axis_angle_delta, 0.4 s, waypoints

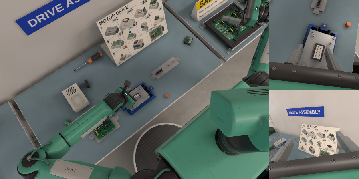R 408 -473 416, 84 54 -7, 54 -84 5, 110. L 435 25 83, 9 -62 -78, -99 -15 0, 57. Base. Camera 174 228 1064, 27 -22 -94, -62 -79 1

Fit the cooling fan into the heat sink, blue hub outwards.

right position: 0.0 0.0 0.0; rotation: -0.68 -0.73 -0.12 0.1
left position: 4.2 2.6 0.8; rotation: 0.12 0.05 0.99 25.2
base: 0.0 0.0 0.0
